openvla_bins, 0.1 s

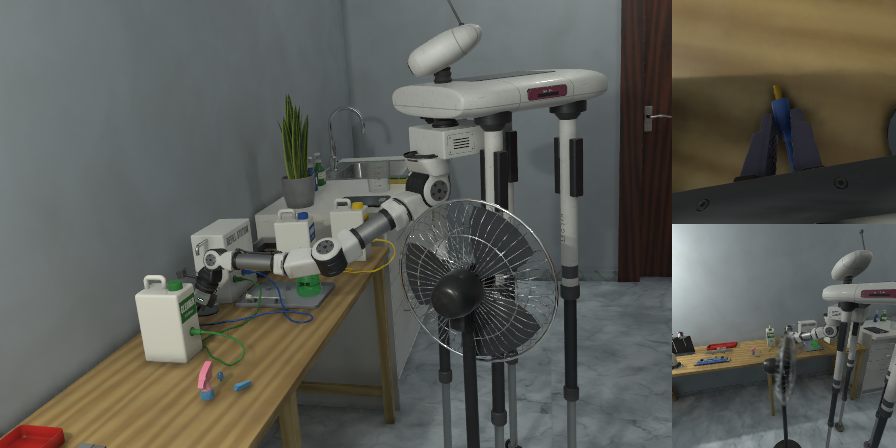R -451 306 2071, -41 89 18, -8 -23 97, 14. Base. Camera 786, -9 -96 -25

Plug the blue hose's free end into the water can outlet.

127 120 126 128 128 128 0 128 128 128
